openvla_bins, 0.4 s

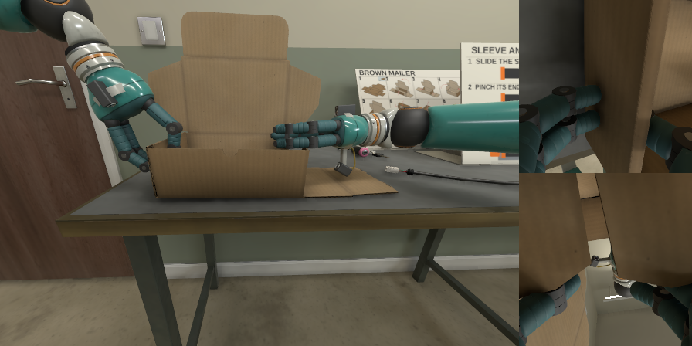R 39 -68 339, -100 7 -1, 3 22 -97, 41, tips 0 -29 145, 12 29 146, -12 28 147. L -161 -21 321, 45 83 33, 89 -44 -12, 7, tips 0 13 145, 12 -11 144, -12 -11 144. Base. Head -4 20. Camera 942, 0 -94 -34

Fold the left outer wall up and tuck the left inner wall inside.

128 128 128 128 128 128 81 128 128 128 128 128 128 128 128 128 128 129 128 128 128 128 0 128 127 128 128 128 128 128 128 128 128 128 128 128 128
